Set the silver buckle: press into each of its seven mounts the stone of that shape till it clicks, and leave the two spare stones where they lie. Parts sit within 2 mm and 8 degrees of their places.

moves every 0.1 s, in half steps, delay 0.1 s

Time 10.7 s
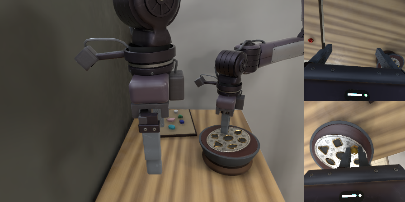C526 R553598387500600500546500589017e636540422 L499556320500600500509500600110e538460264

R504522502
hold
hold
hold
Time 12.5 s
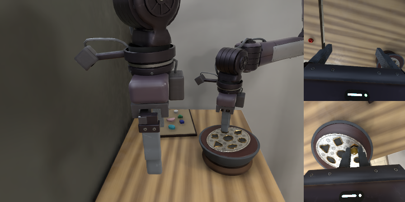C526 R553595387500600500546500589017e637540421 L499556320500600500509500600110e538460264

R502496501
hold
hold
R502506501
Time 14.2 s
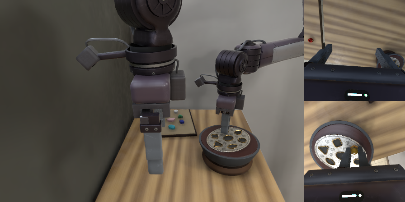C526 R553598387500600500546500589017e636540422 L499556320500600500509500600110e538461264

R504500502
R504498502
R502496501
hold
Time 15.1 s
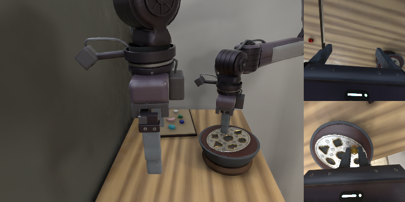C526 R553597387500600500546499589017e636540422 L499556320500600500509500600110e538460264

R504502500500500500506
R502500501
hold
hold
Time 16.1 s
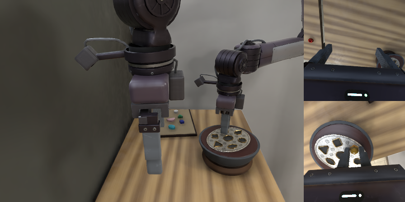C526 R553596387500600500546500589023e636540421 L499556320500600500509500600110e538460264

hold
R501496503
R501498503500500500477
hold
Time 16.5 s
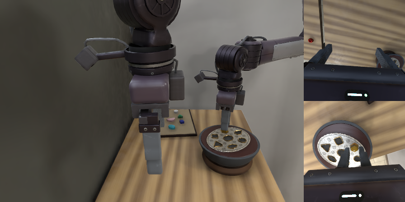C526 R553594387500600500546499589023e636540421 L499556320500600500509500600110e538460264

hold
hold
hold
hold
hold
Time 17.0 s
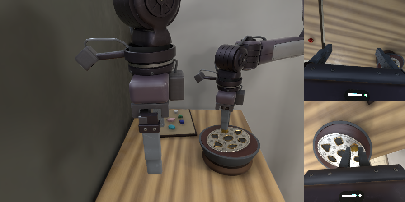C526 R553594387501600500546499589011e636540421 L499556320500600500509500600110e538460264

hold
hold
R504504502
R504508502
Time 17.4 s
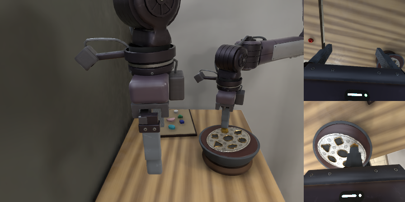C526 R553594387500600500546499589000e636540421 L499556320500600500509500600110e538460264

R502512501
R502516501
R502522501
R502530501
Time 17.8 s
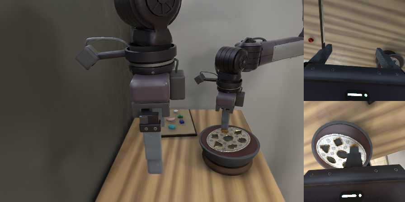C526 R553595387500600500546500589000e636540421 L499556320500600500509500600110e538460264

R502530501
hold
hold
hold
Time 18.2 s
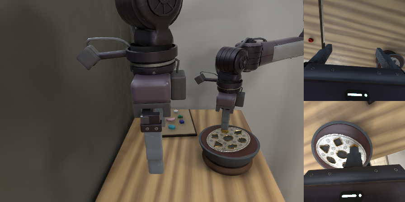C526 R553595387500600501546500589000e636540421 L499556320500600500509500600110e538460264

hold
R502516501
R502504501
R502496501
R502490501499500502524
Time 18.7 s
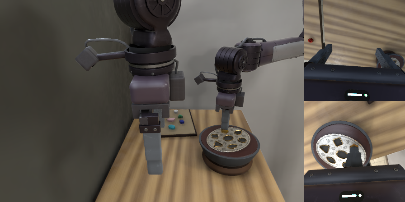C526 R553595387501600501546499589000e636541421 L499557320500600500509500600110e538461264

hold
hold
R504498500
hold
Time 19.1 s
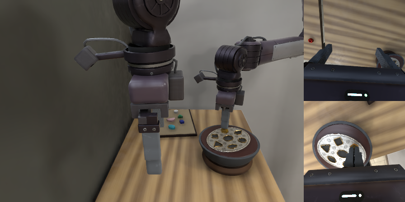C526 R553594387500600500546500589008e636540421 L499556320500600500509500600110e538460263

hold
hold
hold
hold
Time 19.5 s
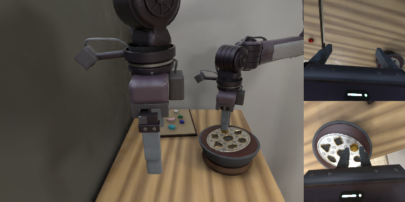C526 R553594387500600500546500589024e636540421 L499556320500600500509500600110e538460264

R501486503e500502484
R497472510500500500503
R487472534
R474480561500502500500
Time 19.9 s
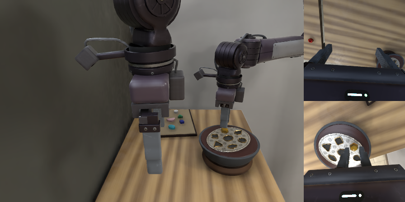C526 R552591388500600500546500589024e637540419 L499556320500600500509500600110e538460264

R467490580
R462500588
R459508594
R459510594502502501500
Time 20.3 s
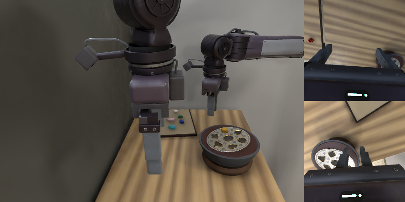C526 R544589407500600500547500588027e632542409 L499556320500600500509500600110e538460264

R460512592
R461516590500502500500
R462520593
R461522590502502501500
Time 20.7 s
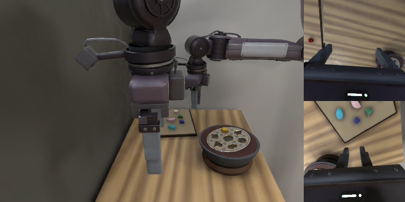C526 R535593427501600499548500588027e620544407 L499556320500600500509500600110e538460263

R461526590
R463530587
R467534580501502503500
R471538566
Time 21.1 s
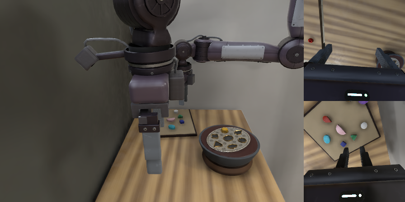C526 R527598444501600500549500587027e611544413 L499556320500600500509500600110e538460263

R482540547500502500500
R492536528
R498528512
R501518503
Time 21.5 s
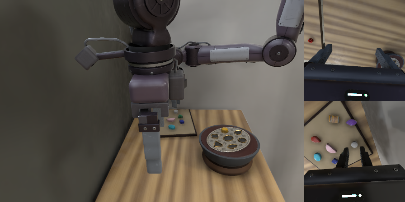C526 R522608455501600499550500587027e604544420 L499556320500600500509500600110e538460263

R501508498
R501502498
hold
hold
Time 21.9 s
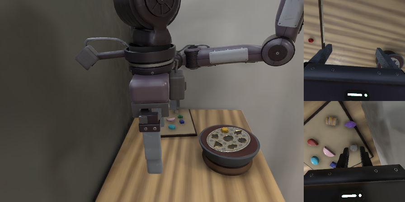C526 R522610455501600500550500587027e604544420 L499556320500600500509500600110e538460263

hold
R503498499
R504498497
R502498496
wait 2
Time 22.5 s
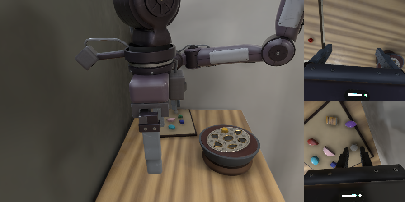C526 R522610455500600500550500587027e605544420 L499556320500600500509500600110e538460263

hold
R502506501
R502512501
R503516499
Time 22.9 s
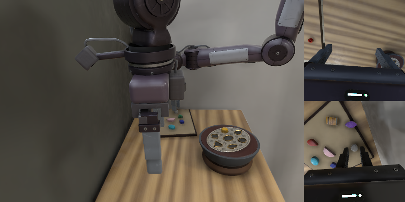C526 R522611455500600500550500587027e604544421 L499556320500600500509500600110e538460263

R503516499
R502510501
R502506501
R501502498
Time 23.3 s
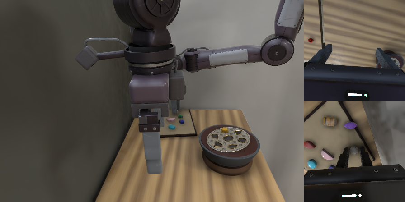C526 R522614455501600500550500587027e604544422 L499556320500600500509500600110e538460263

hold
hold
R503498499502498501473
hold
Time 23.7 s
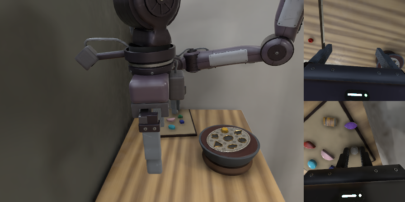C526 R522614455500600500550500587027e604544422 L499556320500600500509500600110e538460263

R502498501500500500500
hold
hold
hold
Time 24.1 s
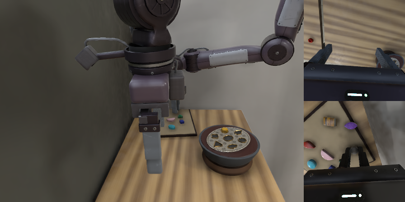C526 R522614455500600500549500587018e604544422 L499556320500600500509500600110e538460263

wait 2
R503484499
R506466494
R515450476500502500500
R524442454500506500500
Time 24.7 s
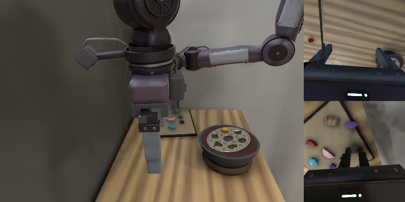C526 R522609454500600500550500587018e606544419 L499556320500600500509500600110e538460263

R537444431500508500500
R544452417500508500500
R546460409498508499500
R546468409498508499500
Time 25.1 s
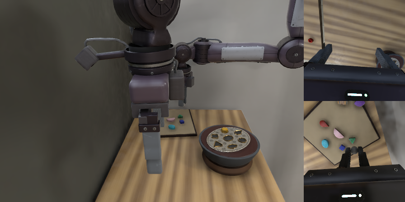C526 R529599441500600501554500584018e615544412 L499556320500600500509500600110e538460263

R546474409500508500500e553492485
R547476407500508500500e551492493
R548478405498510499500e549490506
R548482405498510499500
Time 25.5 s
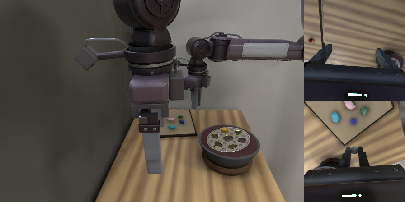C526 R539592420500600501559500581018e628543409 L499556320500600500509500600110e538460263

R548486405498508499500
R548488405498508499500
R548490405500508500500
R547494407500508500500
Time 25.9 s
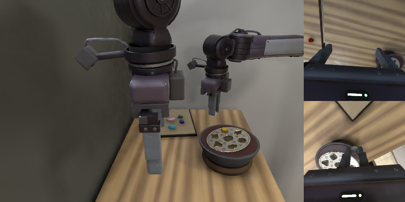C526 R550588396500600500565500576018e638540419 L499556320500600500509500600110e538460264

R546500413498508499500
R541506422498508499500
R530514439500508500500
R521520461500506500500
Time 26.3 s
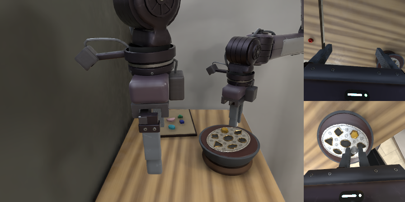C526 R560589378501600501570499572018e635540427 L499556320500600500509500600110e538460264

R510520481
R505518496
R502510501499500502500
hold
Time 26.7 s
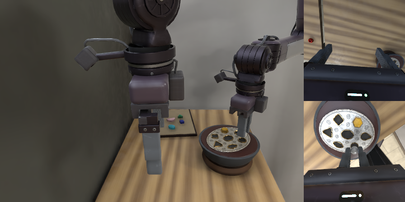C526 R561593374501600501571499570018e633540428 L499556320500600500509500600110e538460264

hold
hold
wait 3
R501500503
hold
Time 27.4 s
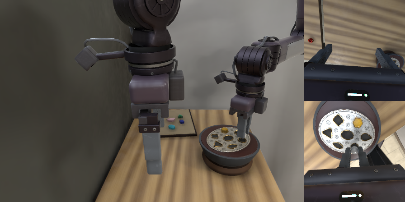C526 R561593374500600500571500570018e633540429 L499556320500600500509500600110e538460264

hold
hold
R504506500
R505514498
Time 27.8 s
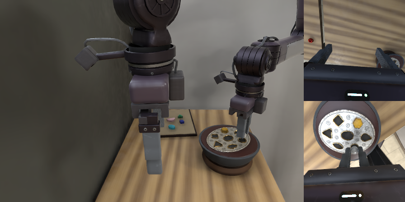C526 R561594374500600500571500570018e633540429 L499556320500600500509500600110e538460264

R503514499
R502510501
R504508502
R504506502500500500510
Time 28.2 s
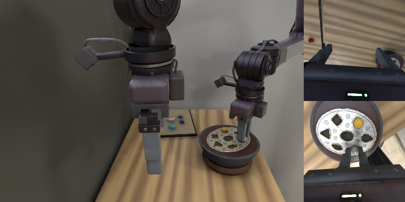C526 R561596374500600500571500570018e633540429 L499556320500600500509500600110e538460264

R502502501500500500506
hold
hold
hold
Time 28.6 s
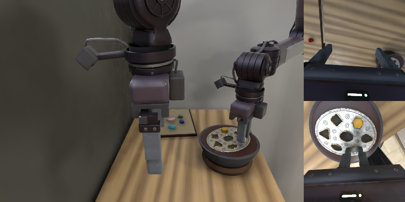C526 R562597374500600501571499570024e633540429 L499556320500600500509500600110e538460264

hold
hold
hold
R502490501
R502482501
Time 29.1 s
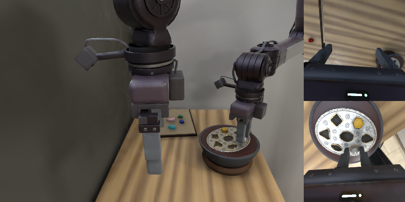C526 R561597374500600501571499570024e633540429 L499556320500600500509500600110e538460264

R504486502
R504494502
hold
R500498500500500500476
hold
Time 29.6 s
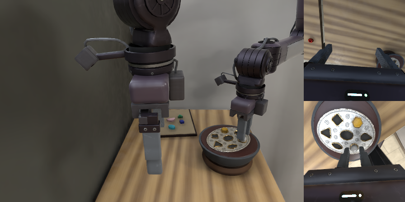C526 R562594374500600501571499570024e633540429 L499556320500600500509500600110e538460264

hold
hold
hold
hold
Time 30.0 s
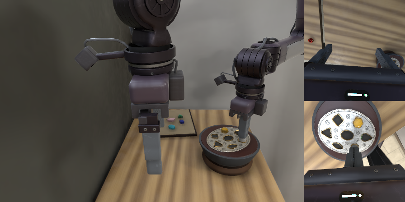C526 R561594374500600501571499570000e633540429 L499556320500600500509500600110e538460264

hold
R504502502
R504506502
R502512501
R502516501
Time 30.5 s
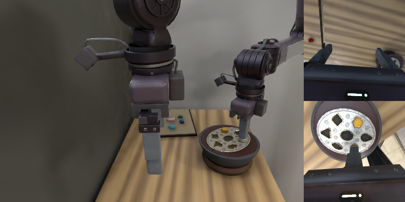C526 R561595374500600501571499570000e633540429 L499556320500600500509500600110e538460264

R502524501
R502532501
R502532501
R502530501
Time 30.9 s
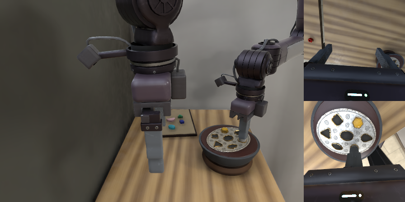C526 R562595374499600500571500570000e633540429 L500556320500600500509500600110e538460264

R502520501
R502506501
R502498501
R502492501499500502525
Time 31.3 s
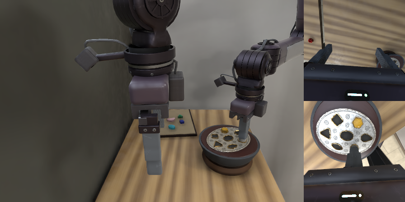C526 R561595374501600501571499570000e633540429 L499557320500600500509500600110e538461264

R504492502
hold
hold
hold
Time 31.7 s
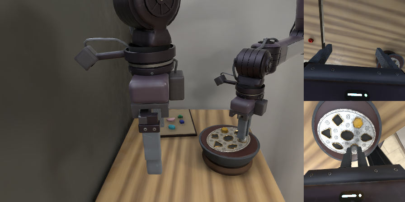C526 R562594374500600501571500570025e633540429 L499556320500600500509500600110e538460263

hold
hold
hold
hold
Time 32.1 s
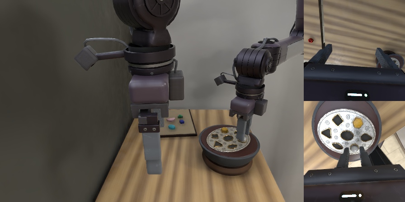C526 R561594374500600501571500570025e633540429 L499556320500600500509500600110e538460264

R501484503
R496470512
R480472537500506500500e516500470
R464482563500512500500e517502459
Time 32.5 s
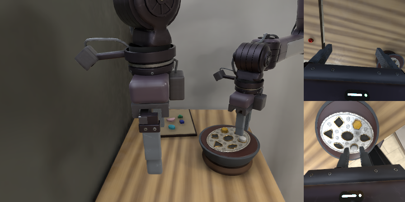C526 R559590378500600500572500569025e635540426 L499556320500600500509500600110e538460264

R455494580500518500500e509502457
R446502589500522500500e495506459
R444510593500522500500e481508463
R444514593500522500500
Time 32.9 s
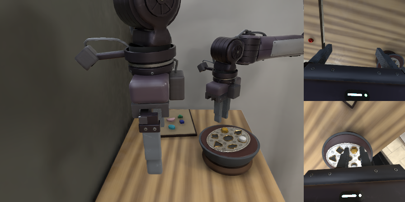C526 R548590396501600500582500557025e635541417 L499556320500600500509500600110e538460264

R445518591502522501500
R445524591502522501500
R445528591502522501500
R447532587501522503500
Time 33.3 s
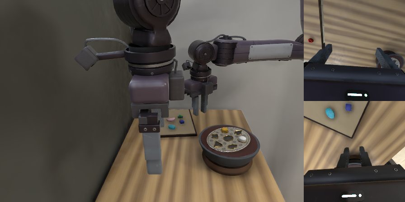C526 R537595414501600500590499544025e629543413 L499556320500600500509500600110e538460264

R451538578501522503500
R459542569500522500500
R472540548502518501500
R484538530502514501500
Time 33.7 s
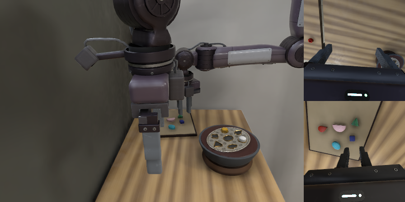C526 R527603430501600499596499529025e617544413 L499556320500600500509500600110e538460263

R495530513502508501500
R501522503
hold
hold
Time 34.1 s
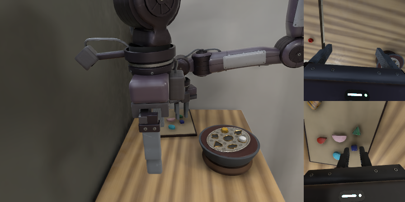C526 R525610433501600500597499524025e614544415 L499556320500600500509500600110e538460263

hold
hold
R502506501
R503514499
R501516498
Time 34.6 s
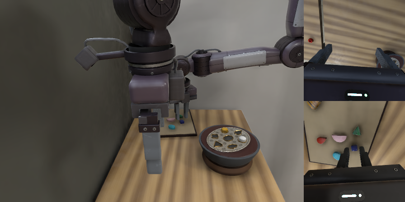C526 R525611432500600501597499525025e614544415 L499556320500600500509500600110e538460263

R503514499
R502510501
R502508501
hold
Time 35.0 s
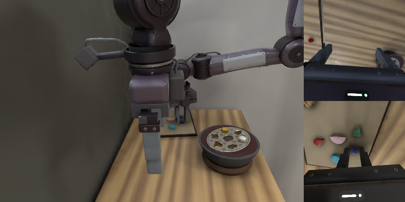C526 R525614432501600500597499525025e613544415 L499556320500600500509500600110e538460263

hold
R502498501499500502475
hold
hold
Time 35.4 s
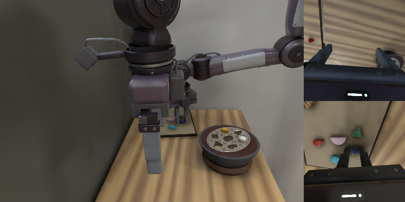C526 R525614432500600500597500524025e614544415 L499556320500600500509500600110e538460263

hold
hold
hold
hold
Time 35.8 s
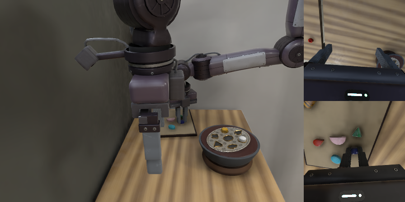C526 R525614432500600500597500525015e614544415 L499556320500600500509500600110e538460263

hold
R503482499
R505464496500502500500
R509446480500506500500
R517434459501512498500
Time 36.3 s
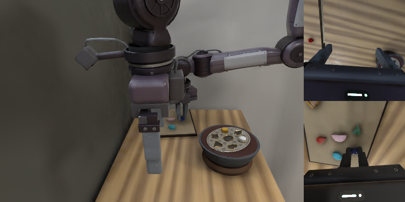C526 R526607430500600500597500522015e615544414 L499556320500600500509500600110e538460263

R527434437501518498500
R533440420500522500500
R535450408498522499500
R537460404498522499500
